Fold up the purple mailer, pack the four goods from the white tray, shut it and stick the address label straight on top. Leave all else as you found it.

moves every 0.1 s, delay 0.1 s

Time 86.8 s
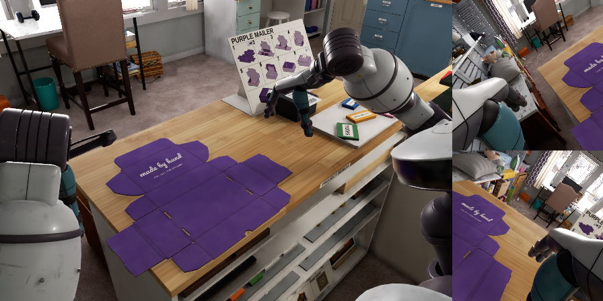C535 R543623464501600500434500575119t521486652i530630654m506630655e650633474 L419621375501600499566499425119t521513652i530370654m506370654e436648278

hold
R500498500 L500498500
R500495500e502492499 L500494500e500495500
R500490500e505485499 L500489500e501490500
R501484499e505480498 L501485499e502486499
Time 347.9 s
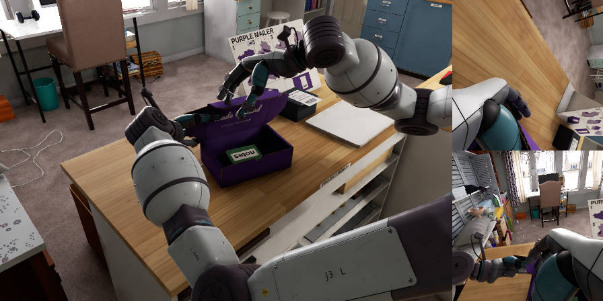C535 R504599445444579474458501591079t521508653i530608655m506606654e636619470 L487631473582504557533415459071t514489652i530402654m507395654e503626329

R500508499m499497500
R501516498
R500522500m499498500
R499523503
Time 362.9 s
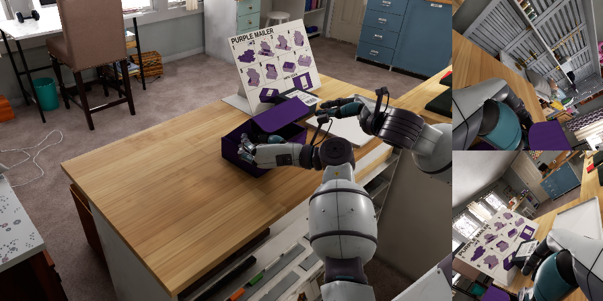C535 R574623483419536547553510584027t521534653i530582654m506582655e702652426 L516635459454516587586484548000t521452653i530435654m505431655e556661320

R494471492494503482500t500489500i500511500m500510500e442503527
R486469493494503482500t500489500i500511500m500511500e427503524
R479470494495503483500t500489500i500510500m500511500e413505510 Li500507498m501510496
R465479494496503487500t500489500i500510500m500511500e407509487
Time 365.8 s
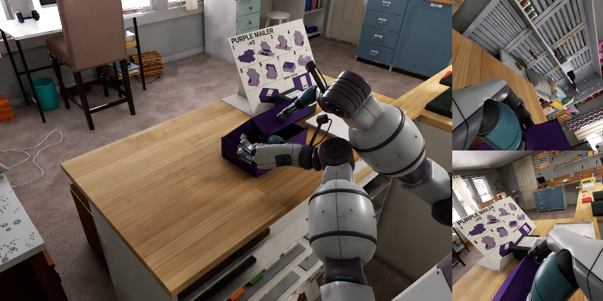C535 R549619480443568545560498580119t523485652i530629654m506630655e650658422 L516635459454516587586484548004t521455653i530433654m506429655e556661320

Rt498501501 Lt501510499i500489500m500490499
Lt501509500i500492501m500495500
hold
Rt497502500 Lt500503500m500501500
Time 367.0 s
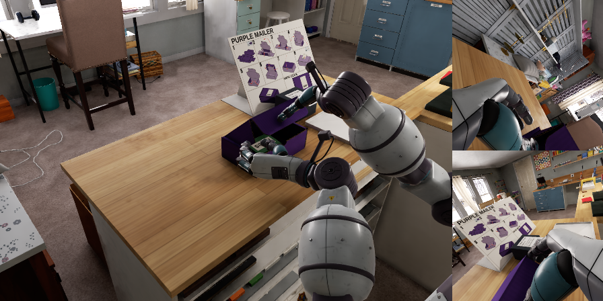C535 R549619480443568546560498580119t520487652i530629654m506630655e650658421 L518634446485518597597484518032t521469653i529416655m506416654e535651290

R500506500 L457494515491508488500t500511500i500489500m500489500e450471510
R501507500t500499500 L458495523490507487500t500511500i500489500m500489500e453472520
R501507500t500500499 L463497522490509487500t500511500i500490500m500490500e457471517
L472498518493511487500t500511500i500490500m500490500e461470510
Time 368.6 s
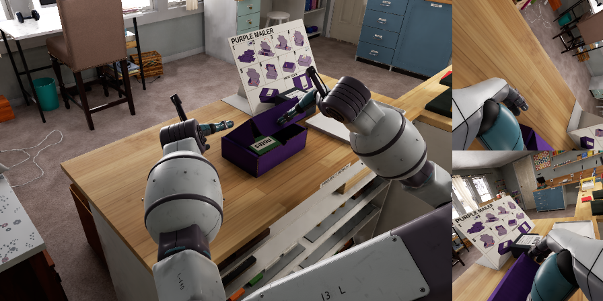C535 R550622479443568546560498580119t521487652i530629654m506630655e652659420 L491636466567521571559426467099t521502653i530382655m506382655e493616305

L493505511499514489500
L496502507499509493500
hold
L500500500
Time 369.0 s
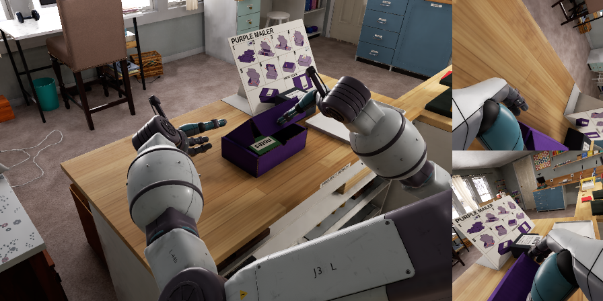C535 R549622480443568545560498580119t521487652i530629654m506630655e652659420 L489637470581510557540418458099t521502653i530382655m506382655e492615317

hold
hold
hold
L499501500
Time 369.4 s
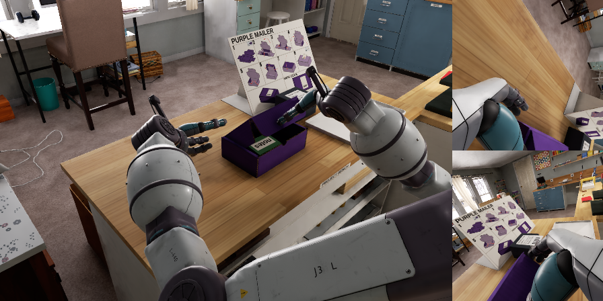C535 R550622479443568545560498580119t521487652i530629654m506630655e652659420 L489637469581511557540419458099t521502653i530382655m506382655e492615317

L499501500
hold
hold
L517501515501500501500
L534501530
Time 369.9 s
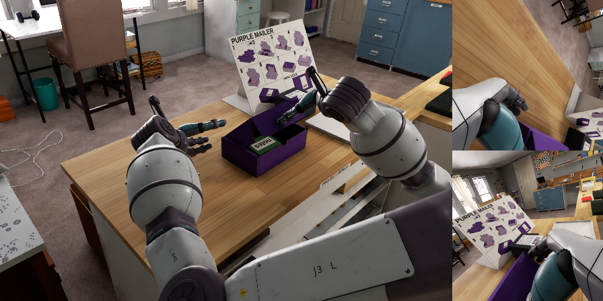C535 R549622479443568545560498580119t521487652i530629654m506630655e652659420 L489637470581511558541419459099t521502653i530382655m506382655e493616318

L543500537501501501500
L541499534501501501500
L536501523502501502500e506504516
L528501510502501503500
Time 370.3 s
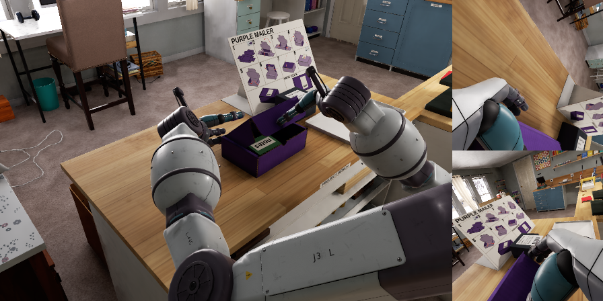C535 R550622480443568545560498580119t522486652i530629654m506630655e652659420 L506638484582511556541420456099t521502653i530382655m506382655e497619329

R498501501t500501500 L515500501
R497504503500501500500
R496507505 L501501499501500500500
R495510506 L501501500501500501500
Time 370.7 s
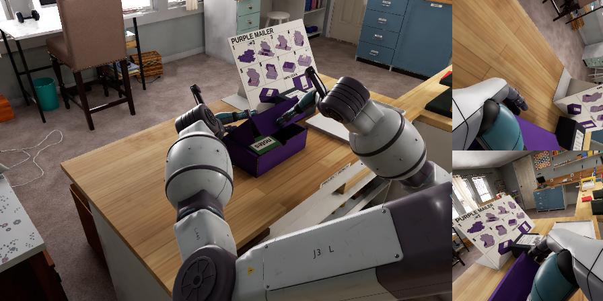C535 R549623480443568546561498579119t521486652i530629654m506630655e652659420 L512638485582513556543422455100t521502653i530382655m506381655e497619329

R495511507t500502501 L501501499502500502500
R495512506 L502502498503501504500m499501500
R498516502t500503501e507501499 L504504496505502507500
R501518499 L505505496507502509500m499502500
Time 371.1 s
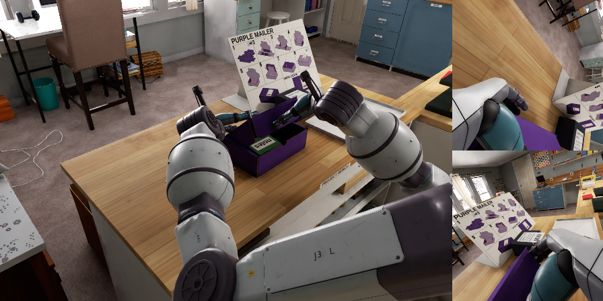C535 R547628483443568545561498579119t522486652i530631653m506630655e654659419 L513638485582515556547426451100t522502654i530382655m506381654e497620327

R502517498t500503500 L504505496507501509500
R501512498 L504505496506501508500t498501500
R501510497t500504501 L504505497506501507500t498501499
R502510497t501504501i500497501 L504506497506501507500t497502499
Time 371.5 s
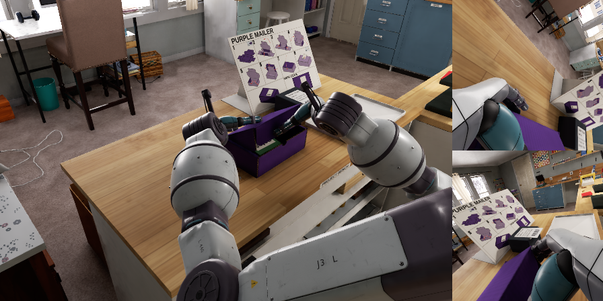C535 R548634481443568546561498579119t521486651i530632653m506630655e658661417 L514640483581520556554438443099t524501654i530382655m506382654e498622323

R503509496t501505501 L504506497507501508500t495501499m499501500
R504506496t502505501i501496501 L505507496507501509500
R502503497t502505501 L504506497504501506500t493502500
Rt503503501i501497501 L502503499502500503500t492502500
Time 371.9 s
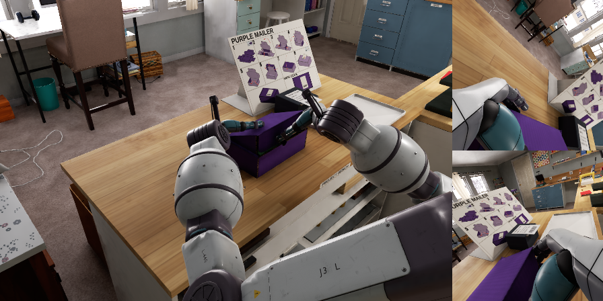C535 R550638479443568545561498579119t520490652i530629653m506630655e661662415 L515642482579523556559449437099t526502653i530382655m505382654e500624320

Rt504502501i501497502 Lt491502499
Rt504502501 Lt490502499
Ri501497501m500500499 Lt489501499m501499500
Rt505502500i501496501 L502503499
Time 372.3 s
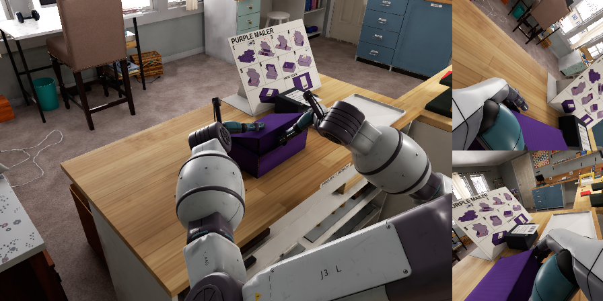C535 R550638479443568546561498579119t520490652i530630653m506630655e661661415 L515642482579523557560450437100t524503653i530382655m505382654e500624320

Rt505502500 Lt490501499
R498498500 Lt490501499
Rt505502501i501500500
Rt505502501m500500501 Lt490500498
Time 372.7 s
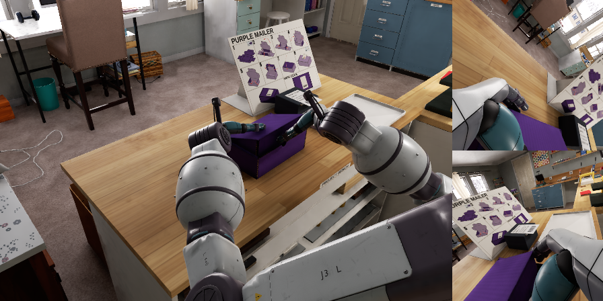C535 R550638479443568545561498579118t521490652i529627654m506630654e661661415 L515642482579523557560450437101t522503653i530382655m506382654e500624320

Ri501501499
Rt505502501i502502499 L502503500t490499499
Lt490499499
Ri502503499
Rt506502501 Lt490498499
Ri501504499
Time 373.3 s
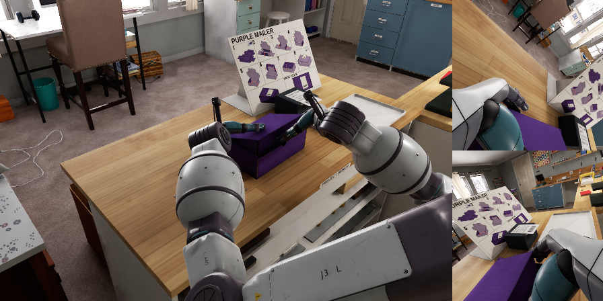C535 R550638479443568545561498579118t521490652i530628654m506630655e661662415 L515642482579523557560450437101t522503653i530382655m506382654e500624320

Lt490498500
Rt505500500
Ri499500500
hold
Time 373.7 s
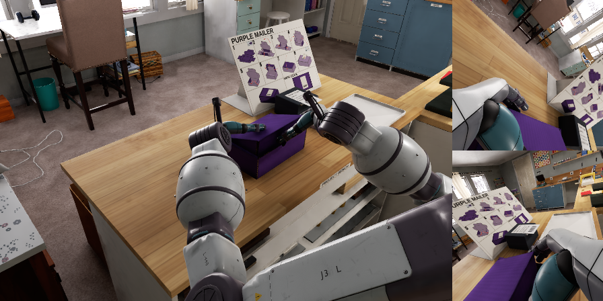C535 R550638479443569545560498580119t521491652i531631653m506630655e661661415 L515642482579523557560450437100t520502653i530382655m506382654e500624320

hold
Rt506501500i500499500
Lt492499499
Rt506502501
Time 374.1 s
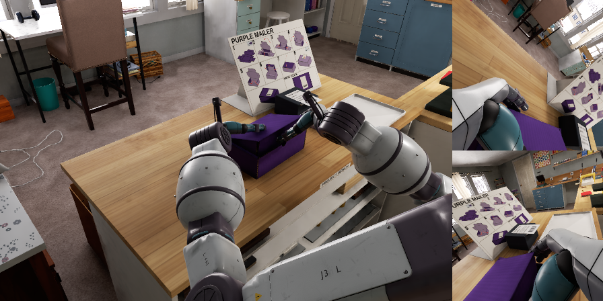C535 R550638479443569545560497580118t522491652i530629653m506630655e661661415 L515642482579523557560450437100t520502653i530382655m506382654e500624320

Rt506503501 Lt493499499
Rt506502501
Rt506501500
hold
Rt506501501 Lt494498500
Rt507501501
Rt506501500
Rt506500500
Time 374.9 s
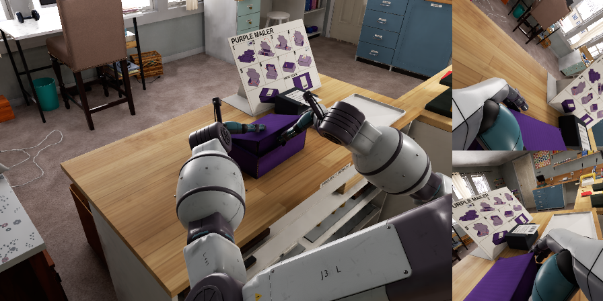C535 R550638479443569545560497580119t522491652i530630653m506630655e661661415 L515642482579523557560450437100t520502653i530382655m506382654e500624320

Lt495499500
Rt507500500
Rt506500500
hold
Rt506501500
hold
Rt507501500 Lt495499500
Rt507500500
Rt506500500 Lt495499499
Rt504499500 Lt498499500i500501500m500501500
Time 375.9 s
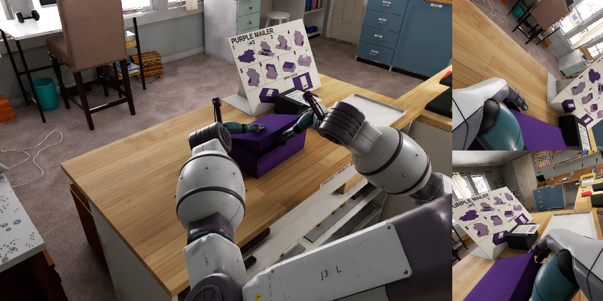C535 R550638479443569545560497580118t524491652i530630653m506630655e661661415 L515642482579523557560450437100t521502654i530382655m506381654e500624320

Rt503500500 Lt500496500i500503500m500502500
Lt500496501
Lm500502500
Rt503500500 Lt499498500
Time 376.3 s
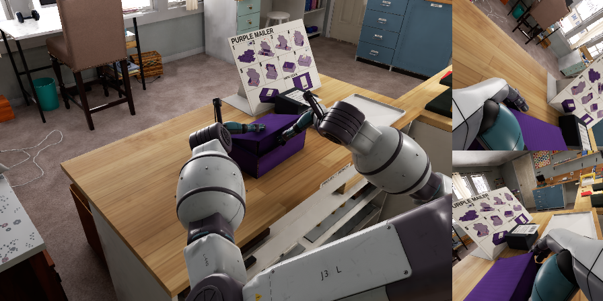C535 R550638479443568545560498580119t523491651i530630653m506630655e661661415 L515642482579524557560451437097t523501654i530385655m506382654e500625320

Lt498499500
Lt498500500i500499500
hold
hold
Lt498500500
hold
hold
Lt498499500
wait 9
R506496494e504500501 L501503499502499502500
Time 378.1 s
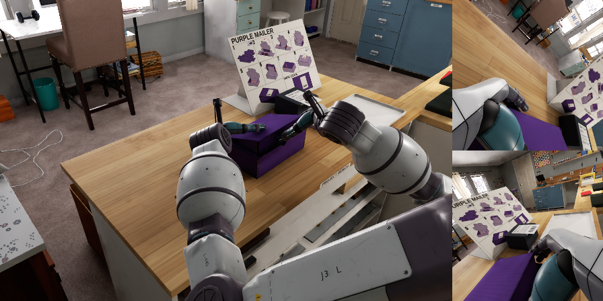C535 R550637479443568545561498580119t522490651i530630653m506630655e661661415 L515642482579524557560451437098t524501654i530384655m506382654e500625320

R513493487500500500500 L501504498504499504500
R516491484 L501505498504499506500
R515492485500500500500t498498501 L501505498505500507500t497500500
R509495491t497496500 L501506498506500507500
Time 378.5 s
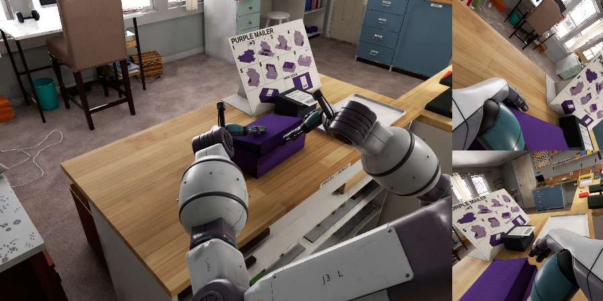C535 R556634473443568545560498580119t525490652i530630653m506630655e665662413 L516643481577526559564459435097t525501654i530384655m506383654e501626318

Rt497497500 L501507499507500508500
L501507499507500508500
Rt499499500 L501506499506500507500i500498500m500499500
L501505499505500506500t497500499i501500500m499500500
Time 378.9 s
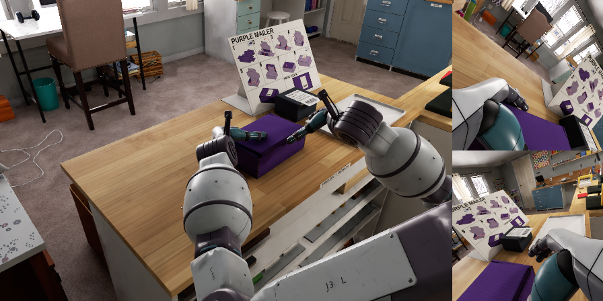C535 R557634473443568545560498580119t522486652i530630653m506630655e665662412 L516646481574529561567472431098t525501654i530384655m506383654e503628315

L501505499505500505500t497499499i500499500m500499500
L501505499
L501503499502500502500t496499500i500501500m500501500
L500501500501500501500t496500500
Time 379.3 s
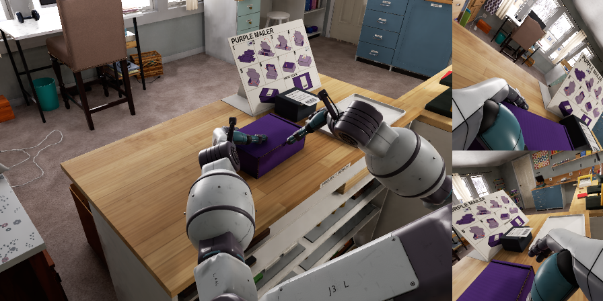C535 R557634473443568545560498580119t522486652i530630653m506630655e665662412 L516647481573530562568479430097t526500653i530383655m506383654e504629314

hold
L500501500
Lt496500500
R501501501499500501500t500502501i500494502m500498500 L499498500t496498500i500501500m500501500
R506501508496504506500t500505501i500490501m500495499e502501496 L496485499501503504500t496494500i500504500m500502500
R512501515493508511500t500508501i500488501m500492500e501502491 L491471497501507507500
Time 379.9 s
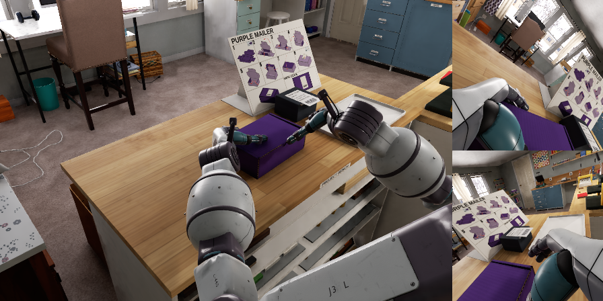C535 R557634473442568545560498580119t522487652i530628654m506630655e665662412 L516647481573530562568478430096t525501654i530385655m506384654e504629314

R515501519492510513500t500509501i500490500m500490500e500503487 L488469494501510510500t499494500i500504500m500503500
R515503519492510513500t499510500i500490500m500490500e498504485 L488479490501512512500t500494500i500505500m500505500
R515502519492510514500t499510500i500490500m500489500e496504485 L488483488502513513500t500499500i500502500m500503500
R515501518491510514500t500511500i500490500m500490500e494503486 L488482488502513513500t499498500i500504500m500504500
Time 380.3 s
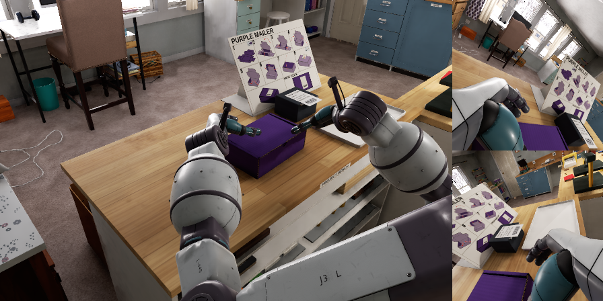C535 R563634481435562545569522569093t521500653i530611655m506616654e665664406 L511636477576541551559490420082t522492654i530391655m506389654e495619314

R515501517491510513500t500511500i500490500m500489500e496501492 L489483489502513512500t499495500i500506500m500506500
R509501511495507508500t500511500i500489500m500489500e499500499 L494489493501509507500t500492500i500509500m500509500
R504501505t500511500i500489500m500489500 L498497497t500490500i500510500m500511500
Rt500510500i500489500m500490500 Lt500490500i500511500m500511500
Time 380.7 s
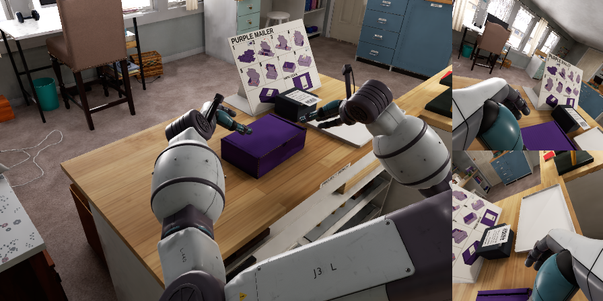C535 R567635487431556547572539558066t521513653i530597655m506602655e664664404 L508630473576550541547500412068t521486654i530399655m506397654e492615314

Rt500510500i500489500m500490500 Lt500491500i500511500m500511500
Rt500509500i500490500m500489500 Lt500491500i500511500m500511500
R500500500t500510500i500494500m500489500 L500500500t500491500i500505500m500511500
Rt500510500i500494500m500489500 Lt500491500i500505500m500505500
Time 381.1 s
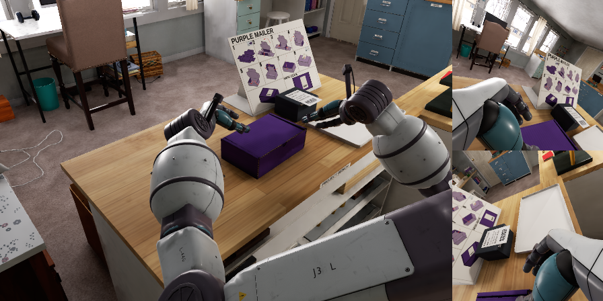C535 R567635487432556547572539558040t521526653i530584655m506588655e664664404 L508630473576550541547499412042t521475654i530413655m506411655e492615314

Rt500510500m500495500 Lt500496500m500503500
R501500501499501501500t500504500m500496500 L499499499500501501500t500498499
R505501506497503505500t500499500m500499500e506499507 L497494496501504504500t501490497i500508498m500505499
R509501510495506509500t500503499i500497499m500497499e511497514 L494489493501508508500t500499500i500501500m500501500
